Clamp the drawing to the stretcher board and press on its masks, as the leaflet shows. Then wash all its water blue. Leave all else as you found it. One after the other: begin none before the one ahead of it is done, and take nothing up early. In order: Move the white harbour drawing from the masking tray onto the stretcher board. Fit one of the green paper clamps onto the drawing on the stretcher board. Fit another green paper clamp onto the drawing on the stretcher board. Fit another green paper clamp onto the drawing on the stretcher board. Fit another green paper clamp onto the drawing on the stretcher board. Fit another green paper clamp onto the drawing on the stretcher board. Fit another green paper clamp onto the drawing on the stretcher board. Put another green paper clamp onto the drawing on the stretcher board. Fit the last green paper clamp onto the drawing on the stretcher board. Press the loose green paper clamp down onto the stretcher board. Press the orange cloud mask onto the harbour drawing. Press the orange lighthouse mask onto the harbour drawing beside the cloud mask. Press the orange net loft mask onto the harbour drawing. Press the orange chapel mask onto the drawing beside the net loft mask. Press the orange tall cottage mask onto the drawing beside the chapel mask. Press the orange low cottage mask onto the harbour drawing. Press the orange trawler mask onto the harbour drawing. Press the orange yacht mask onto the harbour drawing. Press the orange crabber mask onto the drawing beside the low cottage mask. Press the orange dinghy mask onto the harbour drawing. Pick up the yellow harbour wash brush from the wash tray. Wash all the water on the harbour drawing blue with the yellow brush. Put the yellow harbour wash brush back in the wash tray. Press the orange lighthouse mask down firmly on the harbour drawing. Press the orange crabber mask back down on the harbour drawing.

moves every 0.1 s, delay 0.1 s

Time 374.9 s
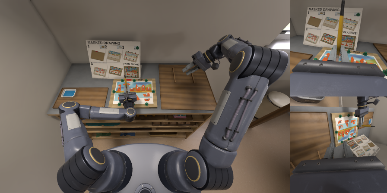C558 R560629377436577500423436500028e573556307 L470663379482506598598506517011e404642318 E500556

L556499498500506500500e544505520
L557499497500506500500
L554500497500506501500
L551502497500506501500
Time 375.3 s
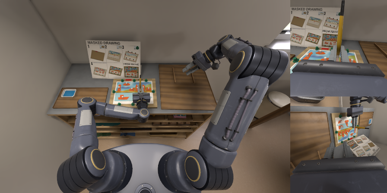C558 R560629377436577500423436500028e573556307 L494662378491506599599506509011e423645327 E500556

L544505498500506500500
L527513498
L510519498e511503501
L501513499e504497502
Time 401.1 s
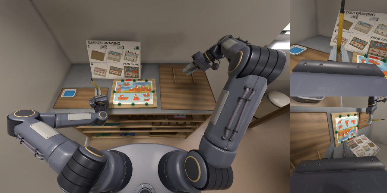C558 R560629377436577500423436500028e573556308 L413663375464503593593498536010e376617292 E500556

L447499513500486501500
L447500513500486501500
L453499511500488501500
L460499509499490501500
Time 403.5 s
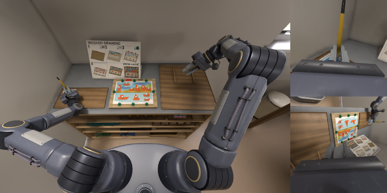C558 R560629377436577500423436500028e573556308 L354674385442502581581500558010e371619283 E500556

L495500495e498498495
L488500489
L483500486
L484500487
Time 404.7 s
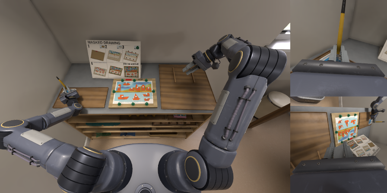C558 R560628377436577500423436500028e573556308 L354674385442502581581500558010e371619283 E500556

L495500495
L488500490
L483500487
L483500487
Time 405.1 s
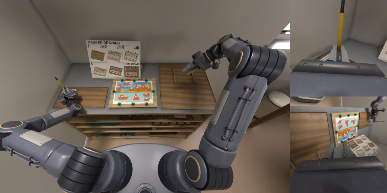C558 R560628377436577500423436500028e573556308 L350674382442502581581500558010e370618280 E500556

L490500491
L497500496
L506500503
L513500508
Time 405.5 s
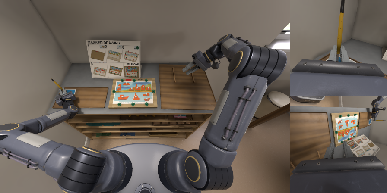C558 R560628377436577500423436500028e573556308 L348674381442502581581500558010e370618278 E500556

L518500512
L518500512
L512500507
L505500502
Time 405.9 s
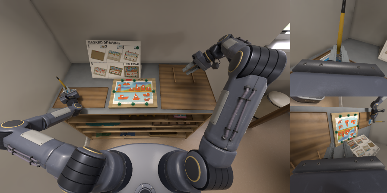C558 R560628377436577500423436500028e573556308 L354674385442502581581501558010e371619282 E500556

L496500496
L489500490
L483500487
L483500487
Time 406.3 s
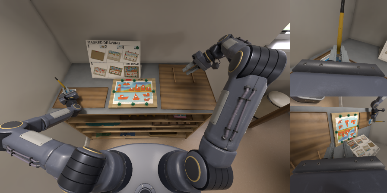C558 R560628377436577500423436500028e573556308 L351674383442502582582500558010e370619281 E500556

L490500492
hold
L506500503
L513500508
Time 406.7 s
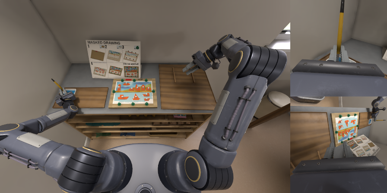C558 R560628377436577500423436500028e573556308 L348674381442503581581500558010e369618278 E500556

L518500512
L518500512
L512500507
L505500502
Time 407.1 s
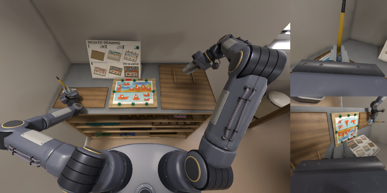C558 R560628377436577500423436500028e573556308 L354674385442503581581501558010e371619282 E500556

L496500495
L490500491
L490499492
hold
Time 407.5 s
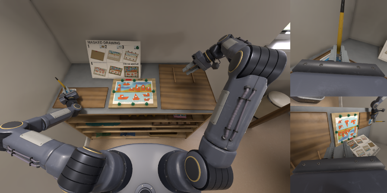C558 R560628377436577500423436500028e573556308 L351674383442503581582500558010e370619280 E500556

L499499498
hold
L500497499
L500486499
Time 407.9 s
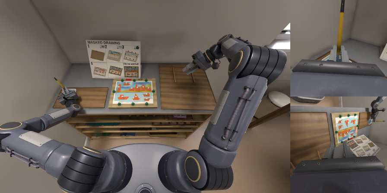C558 R560628377436577500423436500028e573556308 L351674383442503581581500558010e370619280 E500556

L503474499
L515472497500502500500e500474499
L529479494500505501500e500479498
L543487492500507501500
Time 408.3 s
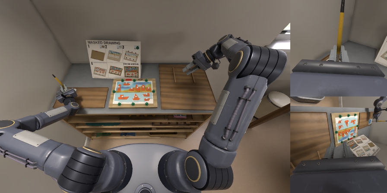C558 R560629377436577500423436500028e573556308 L355666382444503583583500556010e370612279 E500556

L552495491500509501500
L556498490500510502500
L557499490500510502500
L557499490500510501500
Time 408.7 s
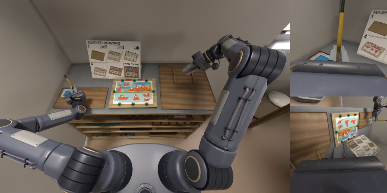C558 R560629377436577500423436500028e573556308 L377664378455503589589502545010e370609278 E500556

L558499490500510501500
L556500489500510501500
L558500489500510501500e506510516
L557499490500510501500e507510518
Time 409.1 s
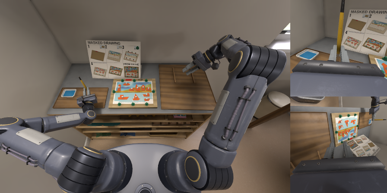C558 R560629377436577500423436500028e573556308 L404664373470503595595504530010e372613284 E500556

L556499490500510501500e508511521
L555499489500509501500e510515521
L556499489500509501500e511517522
L556499489500510501500e514518523
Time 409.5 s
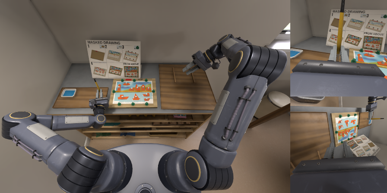C558 R560628377436577500423436500028e573556308 L425663369482503598598505518010e374616290 E500556

L556500490500510501500e516518525
L554502490500510501500e519519526
L545505491500508501500
L528513494500505501500
